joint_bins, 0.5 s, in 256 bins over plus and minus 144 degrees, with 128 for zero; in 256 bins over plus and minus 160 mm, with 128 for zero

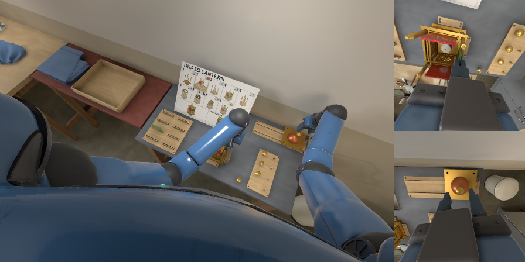R joints 21 31 56 4 -76 -22, 627 -406 129, 20 0 -98, 0 -100 1, 44. L joints -36 15 88 0 -103 25, 442 -45 161, 0 0 -100, -19 -98 0, 2. Torso joints 807. Base. Camera 91 16 932, 43 12 -89, 26 -97 0

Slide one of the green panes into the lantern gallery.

128 128 128 128 128 128 119 128 128 127 128 129 128 36 128 128 128 128
